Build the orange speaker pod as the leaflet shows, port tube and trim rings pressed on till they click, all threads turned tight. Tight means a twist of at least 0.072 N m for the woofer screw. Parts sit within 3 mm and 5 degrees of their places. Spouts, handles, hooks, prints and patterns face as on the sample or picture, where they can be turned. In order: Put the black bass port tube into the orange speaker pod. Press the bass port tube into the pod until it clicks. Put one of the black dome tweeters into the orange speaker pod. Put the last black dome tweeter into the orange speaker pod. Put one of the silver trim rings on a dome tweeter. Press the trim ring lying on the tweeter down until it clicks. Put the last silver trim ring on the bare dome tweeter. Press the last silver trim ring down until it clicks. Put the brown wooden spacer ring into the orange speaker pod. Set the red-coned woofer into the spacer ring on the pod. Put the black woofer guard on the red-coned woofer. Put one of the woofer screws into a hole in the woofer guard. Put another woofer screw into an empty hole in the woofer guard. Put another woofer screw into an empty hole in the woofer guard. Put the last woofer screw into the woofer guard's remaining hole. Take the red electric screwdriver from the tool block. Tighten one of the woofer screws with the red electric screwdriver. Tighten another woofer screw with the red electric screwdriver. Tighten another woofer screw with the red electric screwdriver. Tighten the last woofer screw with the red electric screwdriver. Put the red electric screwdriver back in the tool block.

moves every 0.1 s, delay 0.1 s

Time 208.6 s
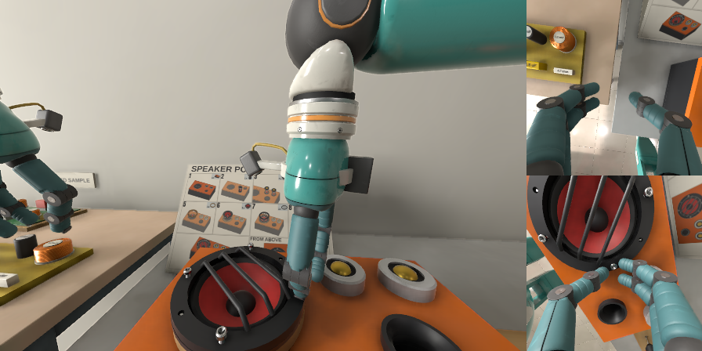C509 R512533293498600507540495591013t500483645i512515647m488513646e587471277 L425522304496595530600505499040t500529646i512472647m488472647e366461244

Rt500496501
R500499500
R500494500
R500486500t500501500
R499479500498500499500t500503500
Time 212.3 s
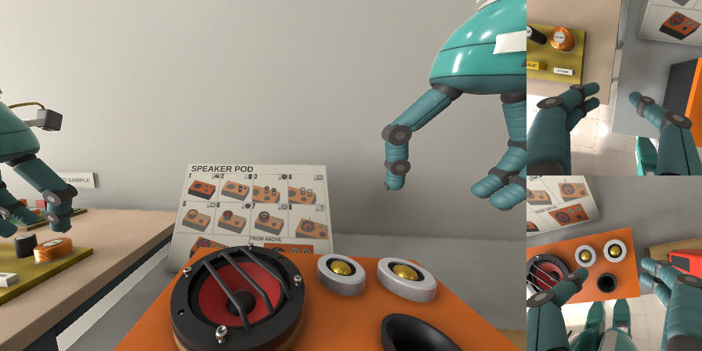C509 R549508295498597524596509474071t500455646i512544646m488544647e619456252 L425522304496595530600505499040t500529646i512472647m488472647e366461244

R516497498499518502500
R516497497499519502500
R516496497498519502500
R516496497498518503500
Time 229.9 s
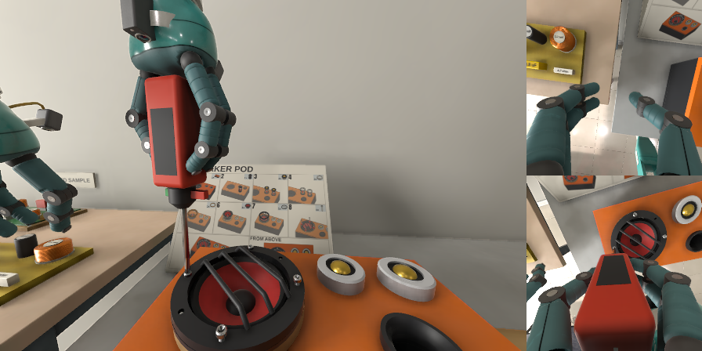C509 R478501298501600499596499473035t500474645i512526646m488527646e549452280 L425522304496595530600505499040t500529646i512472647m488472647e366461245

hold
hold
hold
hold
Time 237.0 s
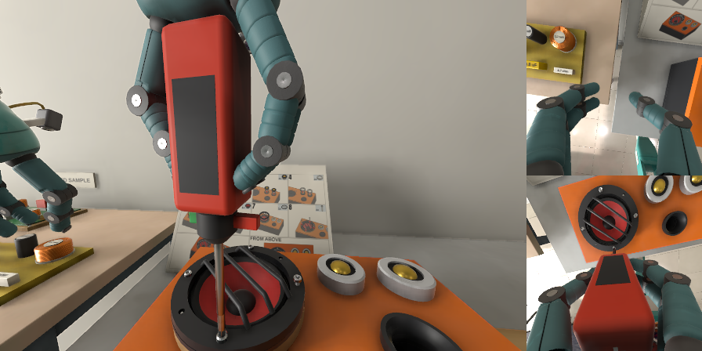C508 R492501280501600501596499473035t500474645i512526646m488527646e566451280 L425522304496595530600505499040t500529646i512472647m488472647e366461245

hold
R501509501
hold
hold
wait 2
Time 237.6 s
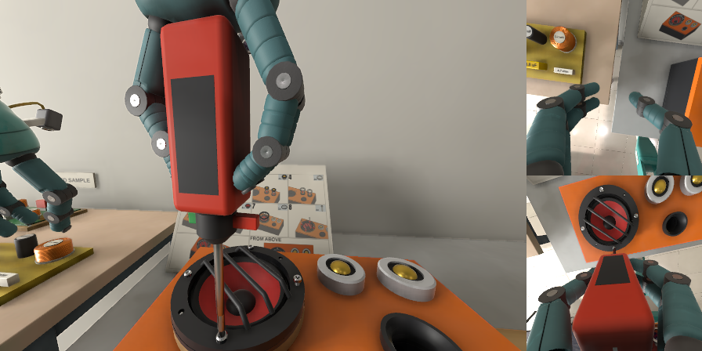C508 R492501280501600501597499474035t500474645i512526646m488527646e566451280 L425522304496595530600505499040t500529646i512472647m488472647e366461245

hold
R502505501499496500500
R502501501499492500500
R501494501500494499500
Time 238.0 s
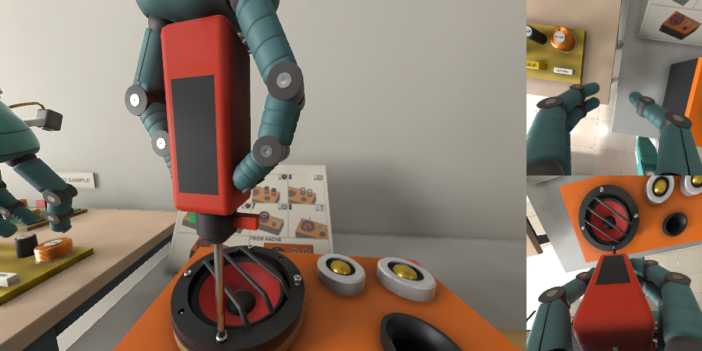C508 R492501280501600500597499477035t500474645i512526646m488527646e566451280 L425522304496595530600505499040t500529646i512472647m488472647e366461245

R500486500i500473491
R501480501
R505482504500501501500
R515489512500503501500
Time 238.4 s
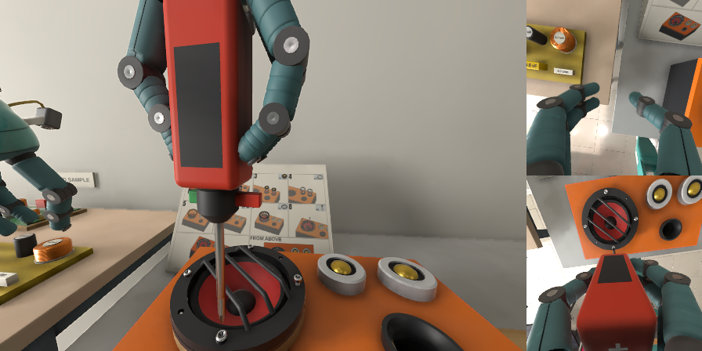C509 R493496280502600501598498482035t500474645i512527647m488527646e566448279 L425521303496595530600505499040t500529646i512472647m488472647e366460244

R524495520500504500500
R530499525500504500500
R530500525500505500500
R526502521500504500500
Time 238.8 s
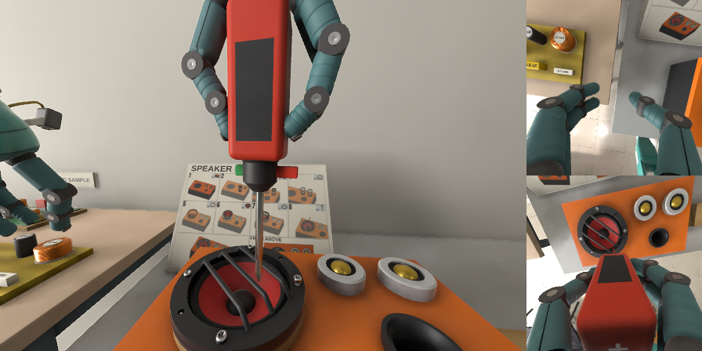C509 R502493288501600501597499477035t500474645i512527647m488527646e574448277 L425521304496595530600505499040t500529646i512472647m488472647e366460244

R519504516500503499500
R511508509
R504510503500501500500
R501507500
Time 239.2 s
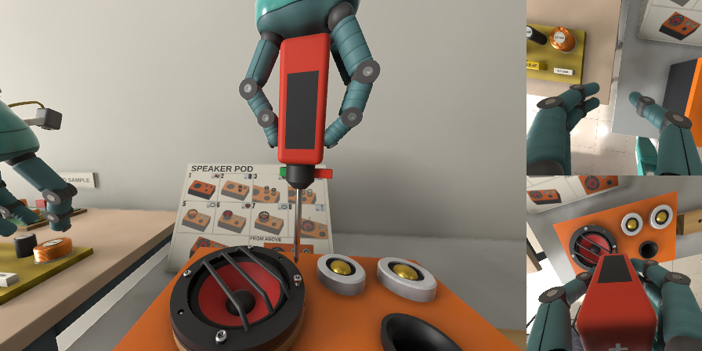C509 R510495295502600500596498472035t500474645i512527647m488527646e580451276 L425521304496595530600505499040t500529646i512472647m488472647e366460244

hold
hold
hold
R500502500
R500505499500499500500
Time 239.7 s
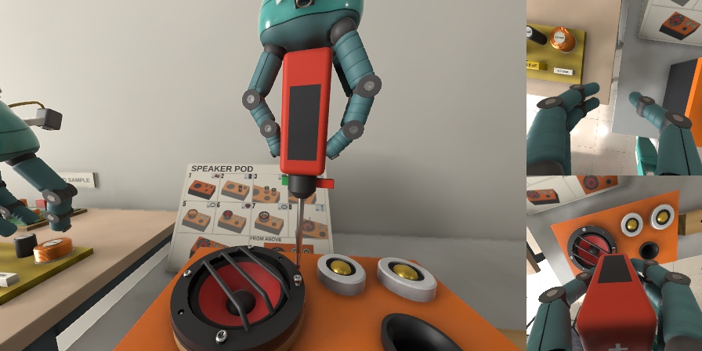C509 R511497295501600500596499472035t500474645i512527647m488527646e581452276 L425522304496595530600505499040t500529646i512472647m488472647e366460244

R500507499
R500507500
R500507500
R500507500500500500500
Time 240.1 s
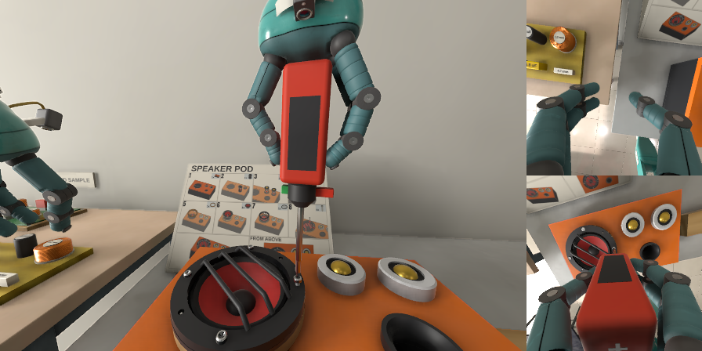C509 R511500295501600501596499473035t500474645i512527647m488527646e582453277 L425522304496595530600505499040t500529646i512472647m488472647e366460244

R500509500
R500509500
R500509500
hold
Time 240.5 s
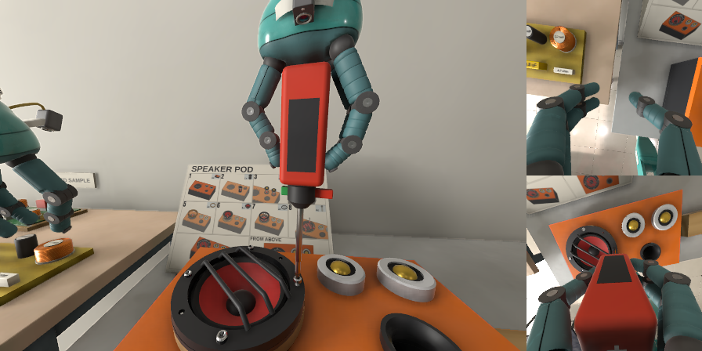C508 R510500295501600501596499473035t500474645i512527646m488527646e582453277 L425522304496595530600505499040t500529646i512472647m488472647e366461245

hold
R501509500
hold
hold
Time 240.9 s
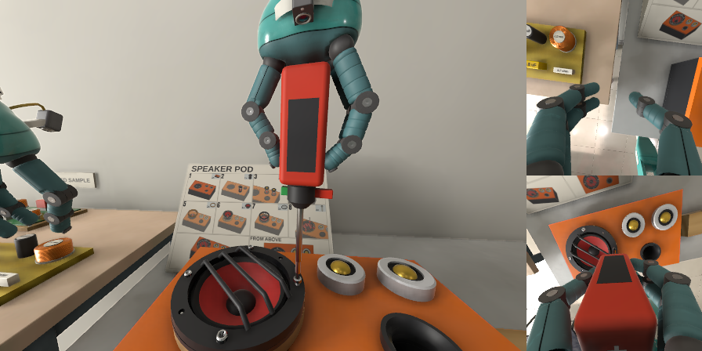C508 R510500295501600501596499473035t500474645i512527646m488527646e582453277 L425522304496595530600505499040t500529646i512472647m488472647e366461245

hold
hold
hold
hold
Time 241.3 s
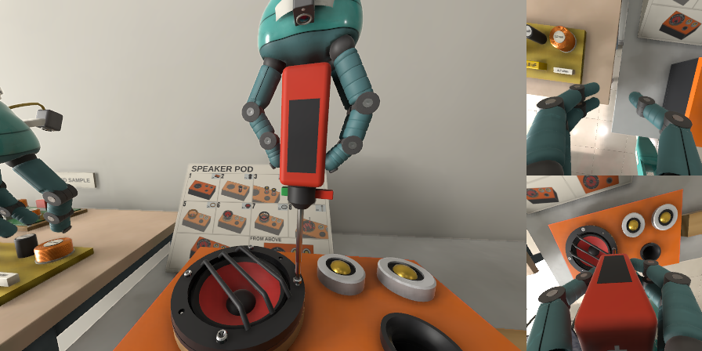C508 R510500295501600501596499473035t500474645i512527646m488527646e582454277 L425522304496595530600505499040t500529646i512472647m488472647e366461245

R500509500
hold
hold
hold
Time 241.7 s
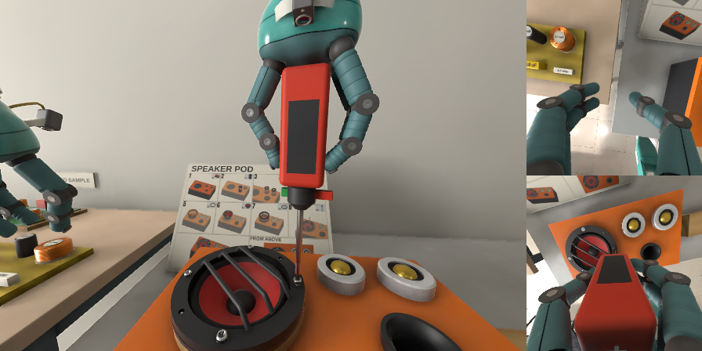C508 R510500295501600501596499473035t500474645i512527646m488527646e582454277 L425522304496595530600505499040t500529646i512472647m488472647e366461245

R501509501
hold
hold
R500509500
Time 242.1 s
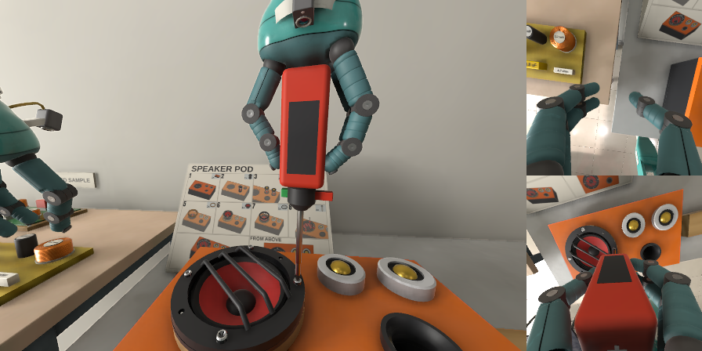C508 R510501295501600501596499473035t500474645i512527646m488527646e582454277 L425522304496595530600505499040t500529646i512472647m488472647e366461245

hold
R500509500
hold
R501509500
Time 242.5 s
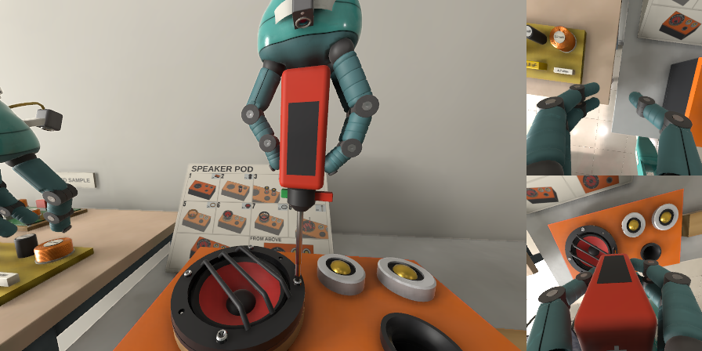C508 R510501295501600501596499473035t500474645i512527646m488527646e582454277 L425522304496595530600505499040t500529646i512472647m488472647e366461245

hold
R501509501
hold
R500509501
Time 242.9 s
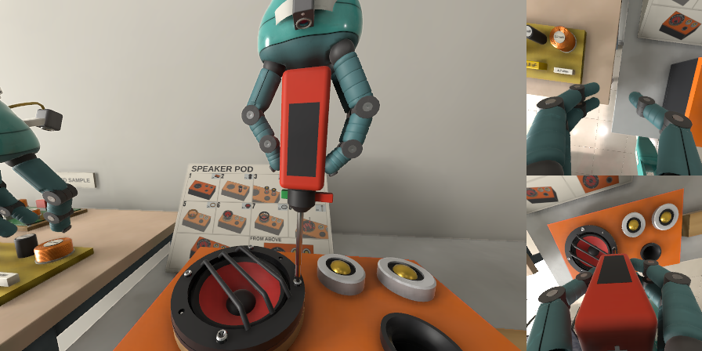C508 R510501295501600501596499473035t500474645i512527646m488527646e582454277 L425522304496595530600505499040t500529646i512472647m488472647e366461245

R500509500
R500509500
hold
hold
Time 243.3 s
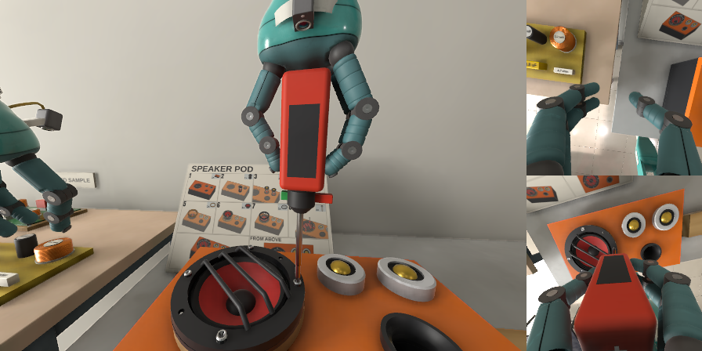C509 R510501295501600501596499474035t500474645i512527646m488527646e582454277 L425522304496595530600505499040t500529646i512472647m488472647e366461245

hold
hold
R501505501500497500500
R501501501500492500500
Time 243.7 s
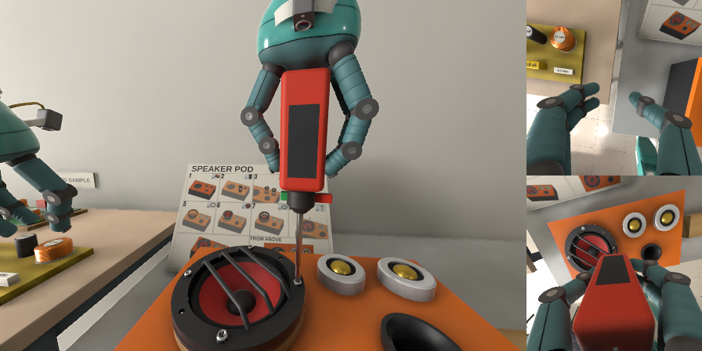C508 R510501295501600501597499475035t500474645i512526646m488527646e582454277 L425522304496595530600505499040t500529646i512472647m488472647e366461245

R501494501500494500500
R501487500
R503480499500502501500
R506480497500504501500
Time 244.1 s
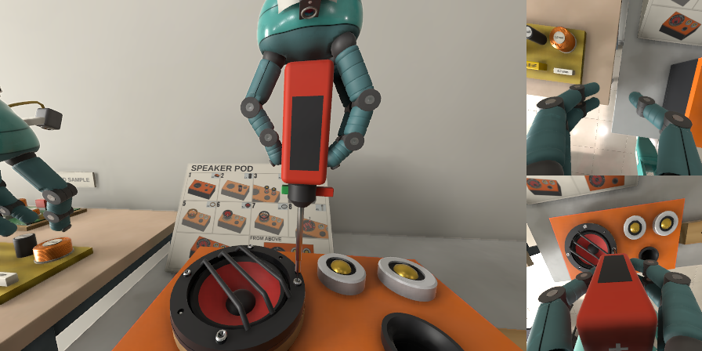C509 R511498295502600501598499483035t500474645i512527647m488527646e582453277 L425521304496595530600505499040t500529646i512472647m488472647e366460244

R515487495501509501500
R524496492502514501500
R530502491502517502500
R531504491502517502500
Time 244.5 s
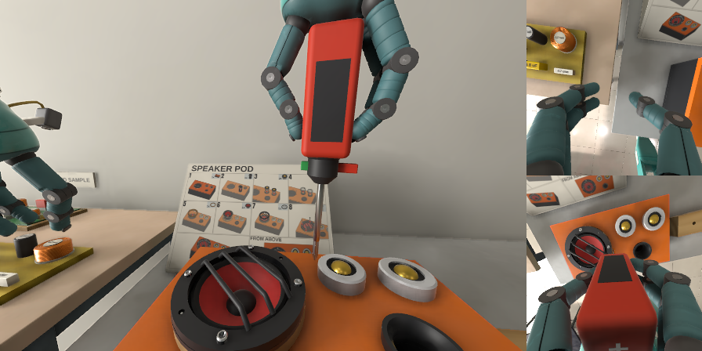C509 R517493292500600503595501470035t500474645i512527647m488527646e588450273 L425522304496595530600505499040t500529646i512472647m488472647e366460244

R530504490502517502500
R530504490502518502500
R530504491502518501500
R531504493501518501500
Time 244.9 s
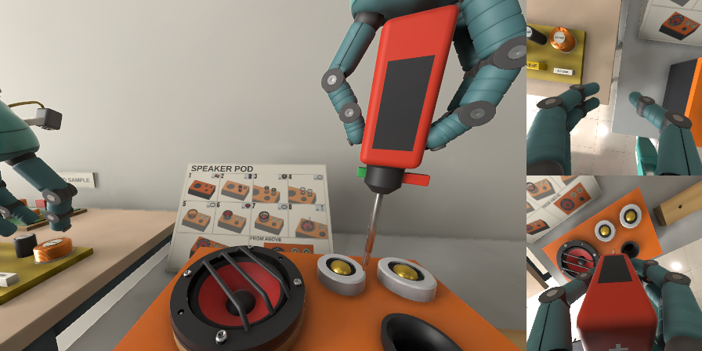C509 R530495288498600508584506446035t500474645i512527647m488527646e602451265 L425521304496595530600505499040t500529646i512472647m488472647e366460244

R531504494501518501500
R531504494500517501500
R531504495500518501500
R532504497499518501500
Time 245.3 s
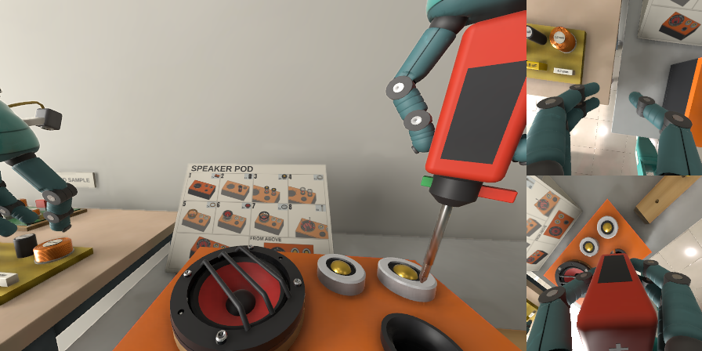C509 R544497285499599510567508426035t500474645i512527647m488527646e614451255 L425522304496595530600505499040t500529646i512472647m488472647e366460244

R532504499499518500500e519498474
R532504500498517500500
R532503501498517500500
R532504502497518500500
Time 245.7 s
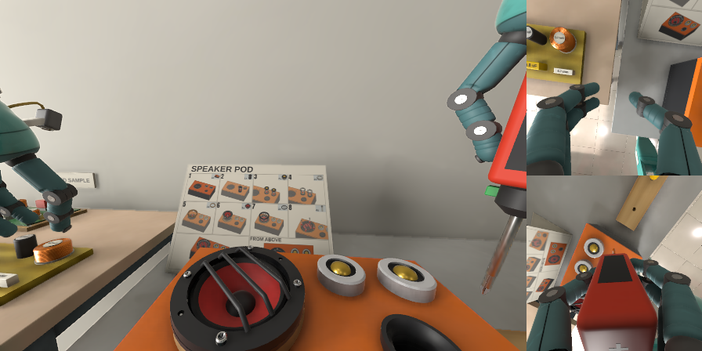C509 R558499285500600509544508411035t500474645i512527647m488527646e623451244 L425522304496595530600505499040t500529646i512472647m488472647e366461244

R532503503497518500500
R532504503497517501500
R532505503497517501500
R531507503497518500500
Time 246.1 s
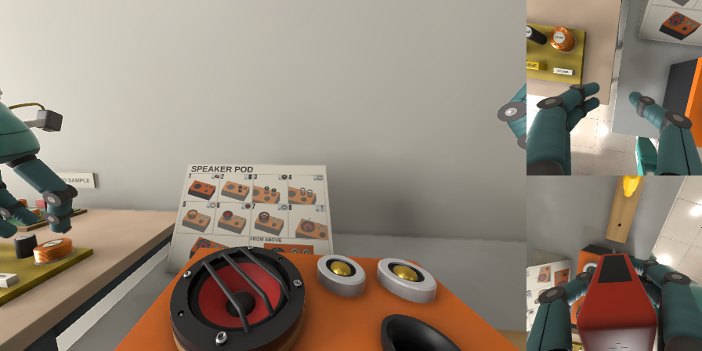C509 R572501286501600505519504402035t500474645i512527647m488527646e628452235 L425522304496595530600505499040t500529646i512472647m488472647e366461244

R527515504497516500500
R522523503497513500500
R513523502498508500500
R504517501
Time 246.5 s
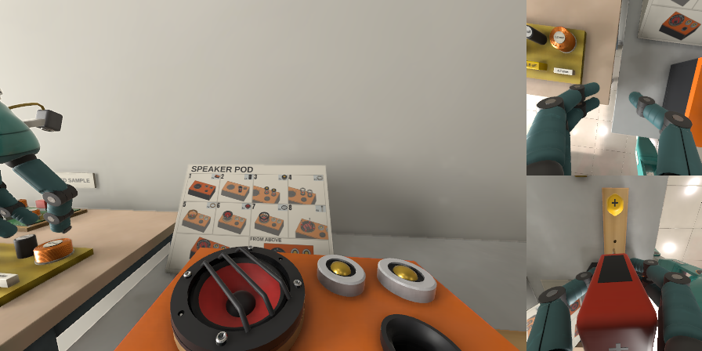C509 R584508287501600500495500400035t500474645i512527647m488527646e631454230 L425522304496595530600505499040t500529646i512472647m488472647e366461244

R500509500
hold
hold
hold
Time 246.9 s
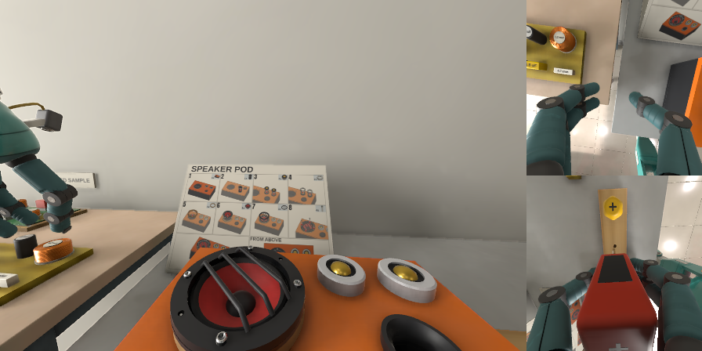C509 R585513287501600499493499400035t500474645i512527647m488527646e631456229 L425522304496595530600505499040t500529646i512472647m488472647e366461244

R500505499500501500500
R501511499
R501513499
R501511499
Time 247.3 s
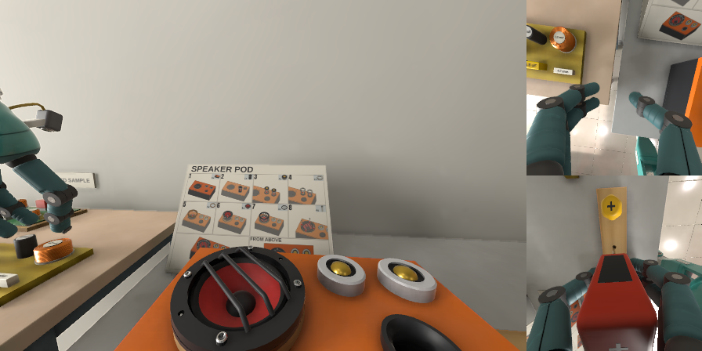C509 R585516287501600499492499400035t500474645i512527647m488527646e632457229 L425522304496595530600505499040t500529646i512472647m488472647e366461244

R500510499
R500510500
R500513500e500501501
R500517500
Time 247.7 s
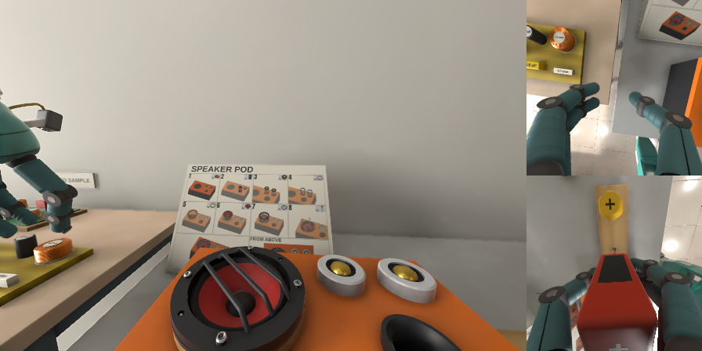C509 R585521286501600499492499400035t500474645i512527647m488527646e632458229 L425522304496595530600505499040t500529646i512472647m488472647e366461244

R500520500
R500520500
R500519500
R500515500
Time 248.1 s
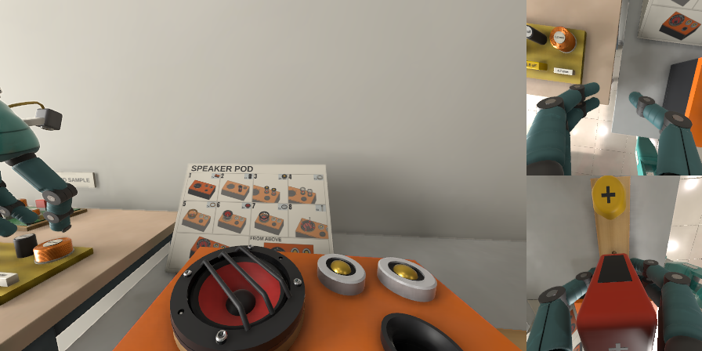C509 R585530286501600499492499400035t500474645i512527647m488527646e632460230 L425522304496595530600505499040t500529646i512472647m488472647e366460244

R500508500
hold
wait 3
R500500500
R500502500
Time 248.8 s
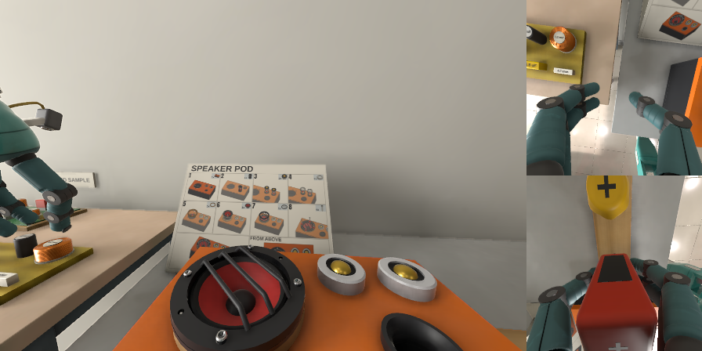C509 R585533286501600499492499400035t500474645i512527647m488527646e632462230 L425522304496595530600505499040t500529646i512472647m488472647e366461244

R499503500
R499503500
R500503500
R500503500
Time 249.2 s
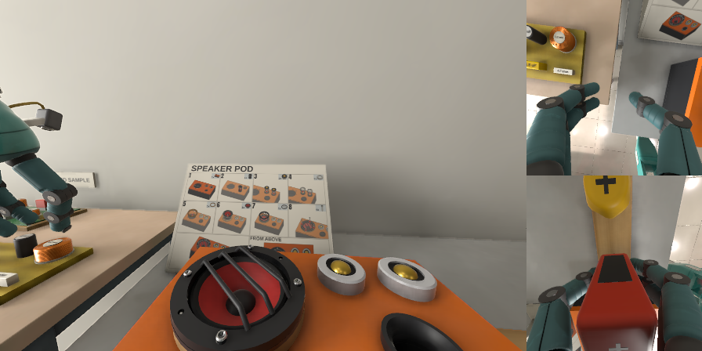C509 R585534286501600499492499400035t500474645i512527647m488527646e632462231 L425522304496595530600505499040t500529646i512472647m488472647e366461244

R500499500
hold
hold
hold
